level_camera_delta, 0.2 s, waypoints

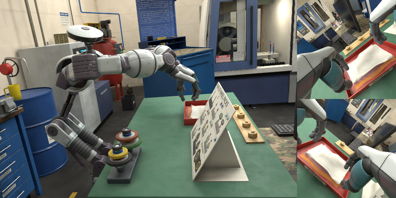R 187 403 1344, 0 100 0, 100 0 3, 38, tips 21 29 153, 30 87 154, 6 87 154. L 218 401 1538, 1 100 0, -96 1 28, 35, tips 21 -31 153, 30 -86 155, 6 -86 155. Base. Camera 546, -3 28 96, 99 11 0

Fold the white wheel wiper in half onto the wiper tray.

R498482501500500500507t500496500i500504500m500505500 L497483500500500500505t500504500i500497500m500497500 B500500500
